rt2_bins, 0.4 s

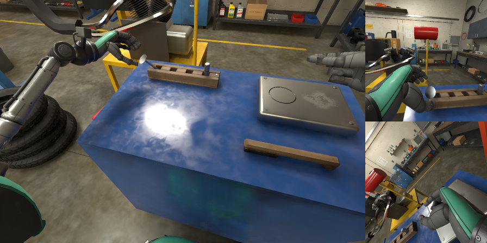R 572 -173 195, 48 84 -24, 81 -53 -25, 14, tips 15 26 124, 15 68 126, 7 43 74, -10 40 66, -22 39 60. L 625 344 120, 44 -63 -64, -89 -22 -39, 60, tips 15 -9 124, 20 -84 125, 4 -84 125, -13 -85 122, -28 -87 109. Camera 125 23 414, 62 20 -76, 27 -96 -3

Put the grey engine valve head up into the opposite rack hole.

0 128 128 128 128 128 128 217 128 128 128 128 128 128 128 128 128 128 128 128 128 128 128 129 126 125 128 128 128 100 128 126 128 128 130 128 128 129 128 128 129 128 128 130 128
